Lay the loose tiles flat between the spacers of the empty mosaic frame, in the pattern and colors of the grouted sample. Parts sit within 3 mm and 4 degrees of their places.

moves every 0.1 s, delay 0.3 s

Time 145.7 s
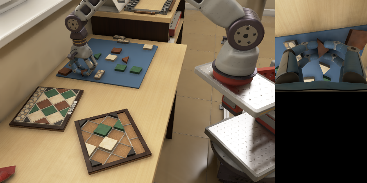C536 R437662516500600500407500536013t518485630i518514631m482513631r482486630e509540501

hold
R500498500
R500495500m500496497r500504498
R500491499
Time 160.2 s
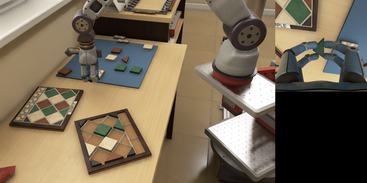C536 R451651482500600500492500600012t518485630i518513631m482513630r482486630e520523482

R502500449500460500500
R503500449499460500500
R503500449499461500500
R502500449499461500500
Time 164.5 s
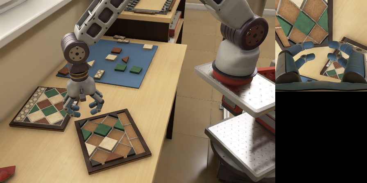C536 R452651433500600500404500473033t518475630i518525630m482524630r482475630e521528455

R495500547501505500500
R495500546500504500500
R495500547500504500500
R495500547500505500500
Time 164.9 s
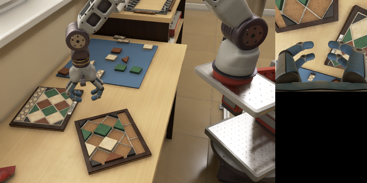C536 R450651454500600500402500481034t518475630i518525630m482525630r482475631e520525466

R495501546501505500500
R495500546501505500500
R495500547500505500500
R495500547500505500500
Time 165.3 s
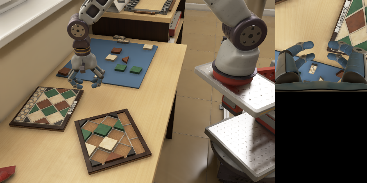C536 R448651472499600499401499487034t518475630i518525630m482525630r482475631e519525477

R495500546500505500500
R496500547501505500500
R496500547501505500500
R495500547500505500500
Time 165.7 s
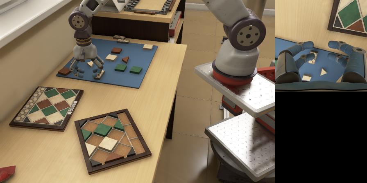C536 R446651494500600500400500495034t518475630i518525630m482525630r482475631e518526488

R495501547500505500500
R495503546500505500500
R495505543501505500500
R496509536501505500500
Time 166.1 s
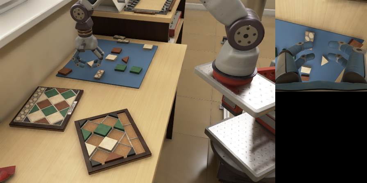C536 R445651512500600500400500502034t518475630i518525630m482525630r482475631e517528498

R498512527500505500500
R499512515500504500500
R499509506501504500500
R499505501
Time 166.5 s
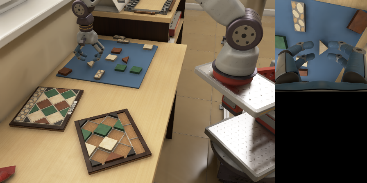C536 R443654532500600500400500510034t518475630i518525630m482525630r482475631e515533508

hold
R500500500
hold
hold
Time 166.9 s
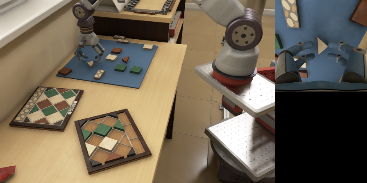C536 R442657535500600500401500514034t518475630i518525630m482525630r482475631e513537511

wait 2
R501504501t500504500i500497500m500497500r500504499
R501508501t500506500i500496500m500496500r500505499
R500511501i500496501m500496501r500505500
R500510500t500499500i500499500m500499500r500501500
R500508500t500501499i500496498m500496498r500504498
R500505500t500500501i500498500m500498500r500502500
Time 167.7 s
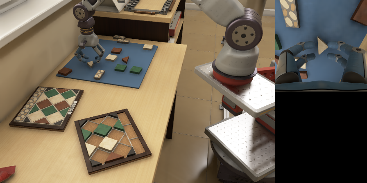C536 R443659535500600500401500514028t518479630i518523630m482522630r482477630e513538511

Rt500499500i500498500m500498500r500502500
Rt500502499i500495499m500495499r500505499
Rt500500499i500500501m500499500r500500501
Rt500501501i500501501m500501501
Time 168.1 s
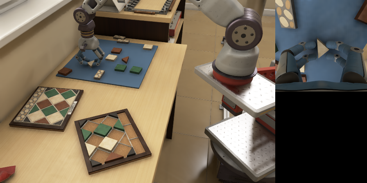C536 R442662535500600500401500514023t518480630i518519629m482519629r482481629e512540512

Rt500501501i500500501m500500501r500500501
Rt500505500i500495500m500496500r500505500
Rt500505500i500495500m500495500
Rt500505500i500495500m500495500r500505500
Rt500504500i500498500m500496500r500505500
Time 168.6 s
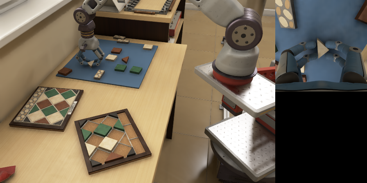C536 R442662535500600500401500514022t518481630i518518630m482518630r482482631e512540512

Rt500500499i500497499m500498499r500502499
Rt500501498i500494497m500495497r500505497
Ri500494496
hold
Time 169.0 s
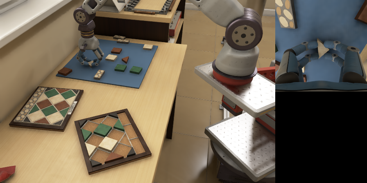C536 R442662535500600500401500514013t518485631i518514631m482514631r482486631e512539511

Ri500495497
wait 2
R500498500
R500495500
R500491499
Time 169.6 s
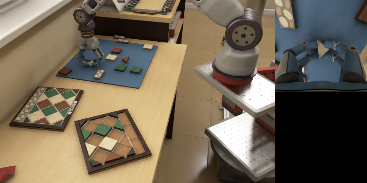C536 R442662535500600500401500514013t518485630i518514631m482514631r482486631e512540511

R501487498
R503482492500499500500
R506480484500497500500
R509482473500495500500
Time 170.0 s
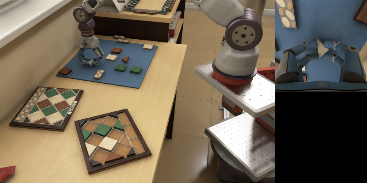C536 R443660535500600500401500514013t518485630i518514631m482514631r482487631e512538511

R513487464499495500500
R516493458499496500500
R517498455500496500500
R517500454500495500500
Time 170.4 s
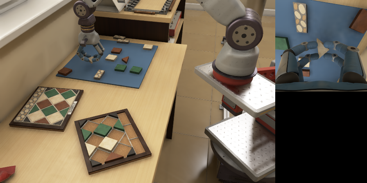C536 R445653528500600500401500510013t518485630i518514631m482514631r482487631e516531507

R517499454500495499500
R517500455500496499500
R517500455500496500500
R517500455499495500500
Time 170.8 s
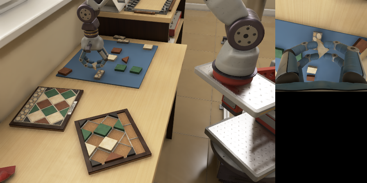C536 R451651512499600500400499505013t518485630i518514631m482514631r482487631e520524497

R516500454499495500500
R517500454500496500500
R517499455500496500500
R517500455499495499500
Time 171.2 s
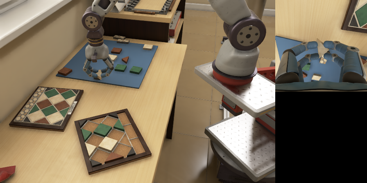C536 R459651489500600500400500497013t518485630i518514631m482514631r482487631e524519486

R517500455499495499500
R517500454500495500500
R517500454500496500500
R516500455499496500500
